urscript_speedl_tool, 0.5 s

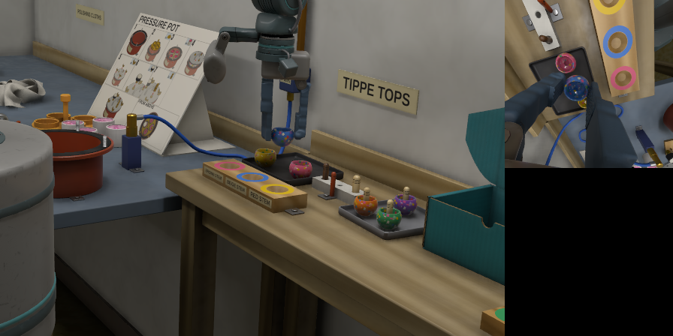R 52 358 1473, 0 100 0, -100 0 1, 40. Camera 442, 1 28 96, 100 -5 0

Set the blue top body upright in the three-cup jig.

speedl(in_tool([0.155, 0.088, 0.028, -0.01, -0.01, -0.10]), a=5)
rq_move(167)
